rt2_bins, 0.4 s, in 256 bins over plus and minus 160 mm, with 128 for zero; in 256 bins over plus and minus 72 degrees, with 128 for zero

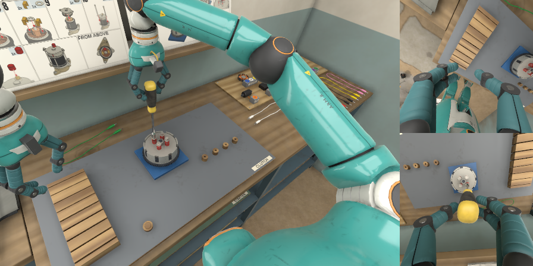R 596 -90 315, 0 -1 -100, 7 100 -1, 29, tips 0 -23 145, 12 25 147, -12 21 146. L 479 209 292, 0 0 -100, 50 -87 0, 30, tips 0 24 145, 12 -23 147, -12 -23 147. Base. Camera 130 133 692, 50 -47 -73, -60 -79 9

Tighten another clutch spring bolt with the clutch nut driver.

0 129 129 128 129 129 218 170 128 125 128 128 128 128 128 130 128 128 128 128 128 128 128 195 128 128 128 128 128 128 128 128 128 128 128 128
